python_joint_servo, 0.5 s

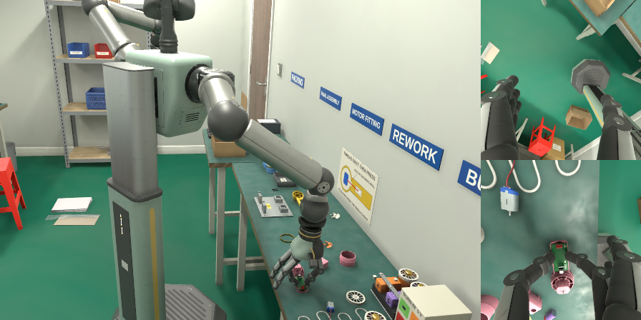R joints 91 132 -123 94 -61 -2 -88, 20 -667 27, -4 4 -100, -76 65 5, 15, tips 0 -18 145, 23 78 145, 0 14 146, -23 80 144. L joints 19 135 -16 129 -66 37 -147, 313 463 376, 0 0 -100, 0 -100 0, 126, tips 0 76 145, 23 -74 147, 0 -74 147, -23 -74 147. Torso joints 792. Base. Camera -759 -1164 727, 67 65 -35, 71 -71 4
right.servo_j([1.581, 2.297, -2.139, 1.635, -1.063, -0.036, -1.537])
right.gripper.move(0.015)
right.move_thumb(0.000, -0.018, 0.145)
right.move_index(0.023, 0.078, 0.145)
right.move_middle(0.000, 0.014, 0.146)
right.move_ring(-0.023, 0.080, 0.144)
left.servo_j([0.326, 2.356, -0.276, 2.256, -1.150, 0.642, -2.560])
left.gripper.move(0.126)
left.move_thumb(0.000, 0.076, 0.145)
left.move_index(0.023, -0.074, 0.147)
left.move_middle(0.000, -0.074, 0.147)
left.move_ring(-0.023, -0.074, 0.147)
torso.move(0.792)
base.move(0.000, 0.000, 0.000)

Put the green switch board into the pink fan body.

right.servo_j([1.576, 2.300, -2.133, 1.642, -1.065, -0.036, -1.534])
right.gripper.move(0.025)
right.move_thumb(0.000, -0.025, 0.145)
right.move_index(0.023, 0.080, 0.144)
right.move_middle(0.000, 0.021, 0.147)
right.move_ring(-0.023, 0.081, 0.143)
